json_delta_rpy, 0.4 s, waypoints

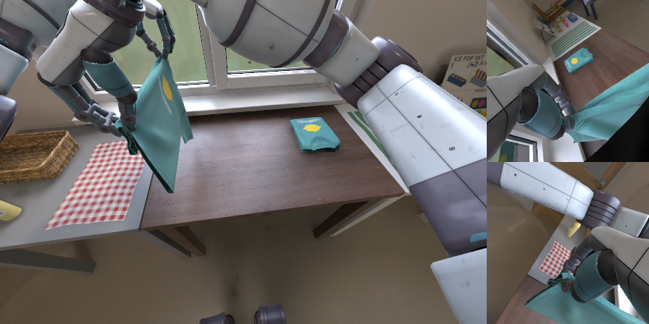R 499 177 369, 1 0 -100, 0 100 0, 0, tips 21 51 151, 31 69 154, 6 68 153. L 870 174 367, 0 0 -100, 1 100 0, 0, tips 22 -52 151, 30 -72 154, 6 -69 153. Base. Head -8 52. Camera 228 -10 563, 61 -9 -79, -14 -99 0

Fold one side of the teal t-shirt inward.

{"right": {"position": {"x": -8.9, "y": -7.5, "z": -22.1}, "rotation": {"roll": -0.1, "pitch": 0.2, "yaw": -0.8}, "thumb": {"thumb_x": 3.3, "thumb_y": 22.3, "thumb_z": -9.8}, "index": {"index_x": -1.6, "index_y": -16.1, "index_z": -6.9}, "middle": {"middle_x": 0.5, "middle_y": -5.3, "middle_z": -2.2}}, "left": {"position": {"x": -10.1, "y": -7.4, "z": -21.2}, "rotation": {"roll": -0.2, "pitch": -0.3, "yaw": 0.3}, "thumb": {"thumb_x": 2.2, "thumb_y": -22.3, "thumb_z": -9.3}, "index": {"index_x": -0.5, "index_y": 16.4, "index_z": -6.4}, "middle": {"middle_x": 0.4, "middle_y": 6.3, "middle_z": -3.0}}, "base": {"forward": -0.4, "left": -0.1, "turn_left": 0.0}, "head": {"pan": -0.1, "tilt": 0.0}}
